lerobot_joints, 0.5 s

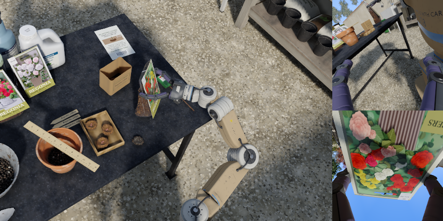R joints 96 128 -56 88 -33 32 1, 321 -729 214, 98 -13 -11, 13 99 0, 116, tips 0 -70 146, 0 63 146. L joints 31 58 1 140 -50 35 142, 291 124 32, -5 -99 -15, -91 11 -40, 126, tips 0 75 146, 0 -74 147. Torso joints 146. Camera 318 94 1260, -7 -56 -82, -98 -13 17
{"right_j1.pos": 96.3, "right_j2.pos": 128.3, "right_j3.pos": -55.7, "right_j4.pos": 88.0, "right_j5.pos": -33.1, "right_j6.pos": 32.5, "right_j7.pos": 0.7, "right_grip.pos": 92, "right_thumb_x.pos": 0.0, "right_thumb_y.pos": -69.7, "right_thumb_z.pos": 146.3, "right_index_x.pos": 0.0, "right_index_y.pos": 62.9, "right_index_z.pos": 146.0, "left_j1.pos": 30.9, "left_j2.pos": 57.7, "left_j3.pos": 0.6, "left_j4.pos": 139.8, "left_j5.pos": -50.3, "left_j6.pos": 34.9, "left_j7.pos": 142.5, "left_grip.pos": 100, "left_thumb_x.pos": 0.0, "left_thumb_y.pos": 74.6, "left_thumb_z.pos": 146.0, "left_index_x.pos": 0.0, "left_index_y.pos": -74.1, "left_index_z.pos": 146.5, "t1.pos": 145.5}

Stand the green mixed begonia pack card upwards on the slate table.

{"right_j1.pos": 101.2, "right_j2.pos": 129.3, "right_j3.pos": -63.7, "right_j4.pos": 88.1, "right_j5.pos": -30.9, "right_j6.pos": 33.2, "right_j7.pos": -2.8, "right_grip.pos": 80, "right_thumb_x.pos": 0.0, "right_thumb_y.pos": -46.5, "right_thumb_z.pos": 150.7, "right_index_x.pos": 0.0, "right_index_y.pos": 26.7, "right_index_z.pos": 147.1, "left_j1.pos": 31.0, "left_j2.pos": 57.7, "left_j3.pos": 0.6, "left_j4.pos": 139.8, "left_j5.pos": -50.3, "left_j6.pos": 34.8, "left_j7.pos": 142.5, "left_grip.pos": 100, "left_thumb_x.pos": 0.0, "left_thumb_y.pos": 74.6, "left_thumb_z.pos": 146.0, "left_index_x.pos": 0.0, "left_index_y.pos": -74.1, "left_index_z.pos": 146.5, "t1.pos": 145.5}
